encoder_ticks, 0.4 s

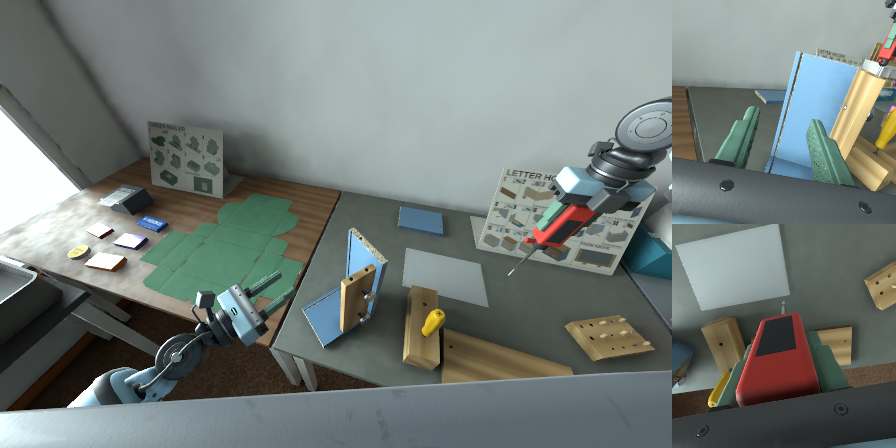R joints 95 75 -69 98 90 -103 39, 426 -479 1093, 1 0 -100, -29 -96 -1, 42. L joints 9 43 -32 123 -83 7 115, 394 101 972, 64 -77 0, -77 -64 0, 46. Torso joints 495. Base. Head -3 45. Camera 125 -5 1422, 71 -4 -70, -5 -100 0
3125,2903,1266,3163,3068,880,2496,42,2148,2532,1684,3453,1104,2124,3362,46,495,0,0,2048,2014,2555

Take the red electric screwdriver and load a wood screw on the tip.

3176,2795,1283,3210,3099,815,2655,32,2108,2385,1658,3382,1138,2233,3185,46,495,0,0,2048,2014,2555
